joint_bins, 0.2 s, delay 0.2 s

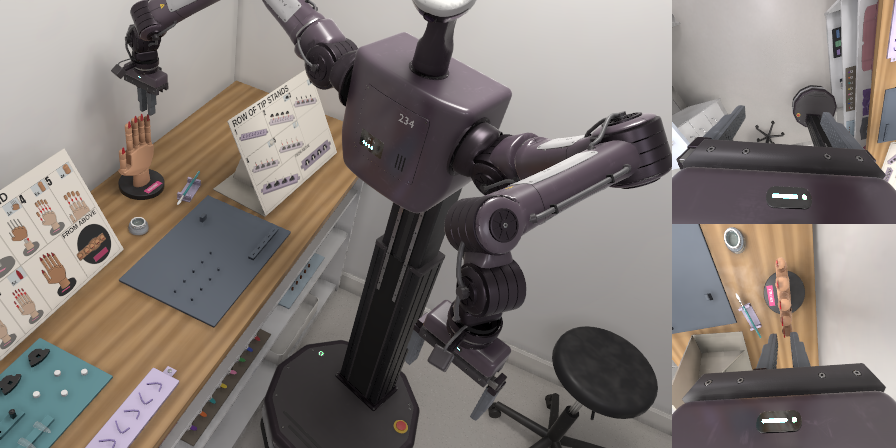R joints 6 114 -56 78 -44 33 -117, 235 -715 1093, 0 0 -100, 26 -97 0, 18. L joints -21 137 18 92 -77 43 114, 472 410 1325, 0 0 -100, 0 -100 0, 110. Torso joints 920. Base. Camera 1032 569 2064, -60 -44 -66, -69 71 15

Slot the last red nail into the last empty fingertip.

143 147 128 162 123 122 142 69 128 128 128 128 128 128 128 255 128 128 128 128
